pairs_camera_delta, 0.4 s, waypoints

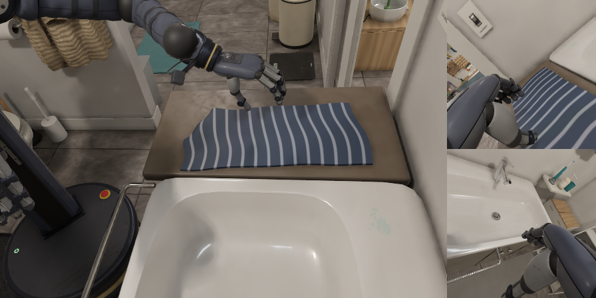R -293 40 470, 12 66 74, 61 54 -58, 96, tips 15 -12 123, 21 106 124, 4 106 125, -13 107 122, -28 104 102. L 87 -105 768, 49 65 59, -84 15 53, 64, tips 15 -7 124, 21 -86 125, 4 -86 126, -13 -87 121, -28 -89 109. Camera 1434, -12 -66 -74

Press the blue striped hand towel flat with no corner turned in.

R: position x=-1 y=+4 z=-2 rotation rx=+0.1 ry=+0.1 rz=+0.0 | L: position x=-85 y=-3 z=+21 rotation rx=+2.0 ry=+0.3 rz=+7.4 grip=+1 thumb thumb_x=+0 thumb_y=+0 thumb_z=+0 index index_x=+0 index_y=+0 index_z=+0 middle middle_x=+0 middle_y=+0 middle_z=+0 ring ring_x=+0 ring_y=+0 ring_z=+0 little little_x=+0 little_y=+0 little_z=-1
